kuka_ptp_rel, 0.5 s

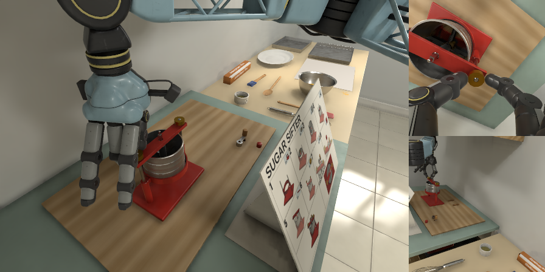R joints 46 85 95 105 -83 93 -55, 708 51 209, 0 1 -100, -42 91 0, 27, tips 0 -27 176, 30 125 157, 0 24 178, -30 124 157. Torso joints 562. Camera 432 248 510, 38 -67 -64, -87 -50 1

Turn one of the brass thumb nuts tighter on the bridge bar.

PTP_REL {A1 0.09, A2 -0.56, A3 -0.46, A4 0.03, A5 0.39, A6 -0.65, A7 6.28}
GRIP(5.8)
SET_thumb({thumb_x 0.0, thumb_y 12.5, thumb_z -4.7})
SET_index({index_x 0.0, index_y -7.0, index_z 5.3})
SET_middle({middle_x 0.0, middle_y -20.4, middle_z -8.4})
SET_ring({ring_x 0.0, ring_y -7.1, ring_z 6.1})
